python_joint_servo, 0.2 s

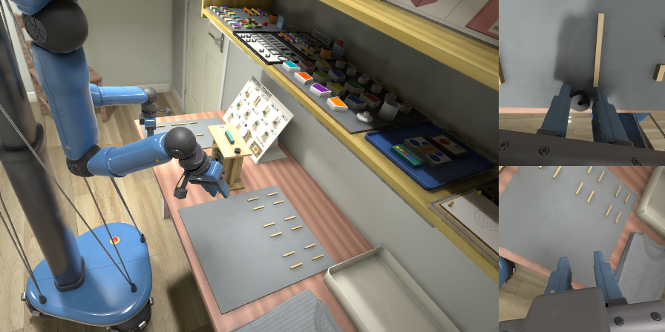R joints 36 -6 133 18 -99 -79, 420 -380 309, 53 0 -85, 65 -65 41, 31. L joints 20 -16 95 0 -79 155, 308 297 26, 0 0 -100, -8 -100 0, 30. Torso joints 840. Base. Camera 173 -966 954, 37 67 -64, 92 -35 17
right.servo_j([0.634, -0.106, 2.313, 0.321, -1.732, -1.374])
right.gripper.move(0.031)
left.servo_j([0.343, -0.275, 1.657, -0.001, -1.384, 2.714])
left.gripper.move(0.030)
torso.move(0.840)
base.move(0.000, 0.000, 0.000)

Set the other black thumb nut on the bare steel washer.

left.servo_j([0.342, -0.271, 1.638, -0.001, -1.368, 2.716])
